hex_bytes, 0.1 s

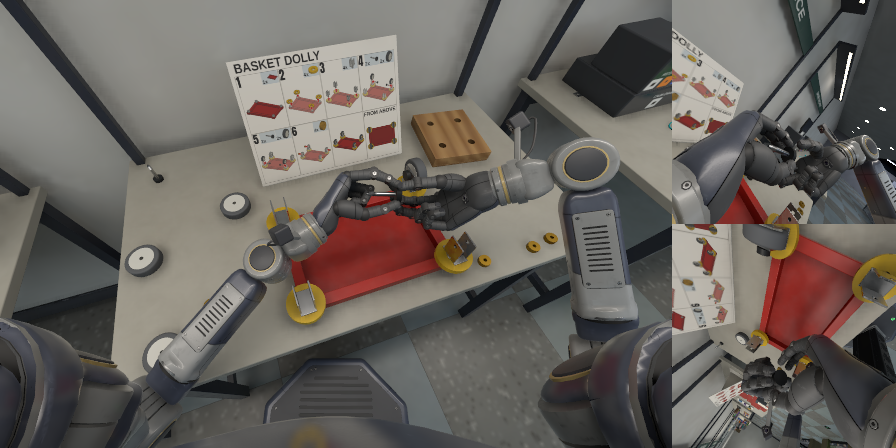R 112 374 299, -100 -3 1, -3 99 14, 39, tips 14 20 124, 24 74 125, 6 74 125, -10 40 66, -21 39 60. L 95 372 300, 100 0 0, 0 34 -94, 18, tips 14 -29 124, 24 -62 126, 6 -63 125, -10 -43 56, -22 -42 51. Base. Head 0 57. Camera 599, 0 84 54, 100 0 0

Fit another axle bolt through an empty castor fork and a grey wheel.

800800800800800800AA58068218008007E58008007E6800800800800800800800800800800800800800F69800800800800800800800800800800800800800800800800800800800800
